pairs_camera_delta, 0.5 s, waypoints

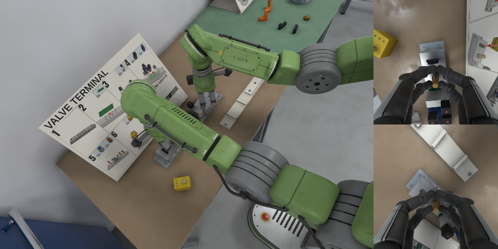R 74 -95 773, 18 46 87, 12 87 -49, 0, tips 18 -8 145, 18 6 145, -18 13 147, -18 -14 147. L -65 58 720, 19 47 86, -68 -57 46, 0, tips 18 8 146, 18 -5 146, -18 -14 147, -18 13 146. Base. Camera 699, -18 -47 -86

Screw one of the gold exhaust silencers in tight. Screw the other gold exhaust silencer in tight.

R: position x=-2 y=+10 z=-5 rotation rx=+6.1 ry=+17.0 rz=+30.9 thumb thumb_x=+0 thumb_y=+14 thumb_z=-9 index index_x=+0 index_y=-20 index_z=-13 middle middle_x=+0 middle_y=-27 middle_z=-14 ring ring_x=+0 ring_y=+27 ring_z=-14 | L: position x=-6 y=-7 z=+5 rotation rx=+6.8 ry=+16.8 rz=+31.0 thumb thumb_x=+0 thumb_y=-3 thumb_z=-1 index index_x=+0 index_y=+4 index_z=-2 middle middle_x=+0 middle_y=+5 middle_z=-1 ring ring_x=+0 ring_y=-4 ring_z=-1 | base forward=+0 left=+0 turn_left=+0.0
